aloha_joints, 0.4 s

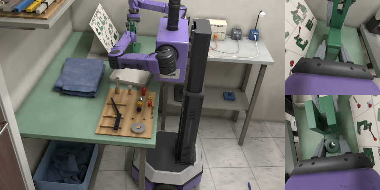R joints 98 109 87 104 77 121 -134, 331 -485 139, -2 51 -86, 100 2 -1, 42. L joints 78 -15 86 81 54 28 12, 329 -382 130, 1 -90 -43, -100 -2 1, 40. Torso joints 686. Base. Camera 72 1557 1027, 7 -81 -58, -99 -10 3
[1.355, -0.260, 1.505, 1.419, 0.942, 0.489, 0.211, 0.43, 1.714, 1.910, 1.521, 1.822, 1.352, 2.118, -2.339, 0.45, 0.686, 0.000, 0.000, 0.000]

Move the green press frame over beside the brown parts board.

[1.489, -0.130, 1.612, 1.613, 0.957, 0.601, 0.259, 0.32, 1.754, 1.841, 1.698, 1.860, 1.285, 2.336, -2.293, 0.34, 0.688, 0.000, 0.000, 0.000]
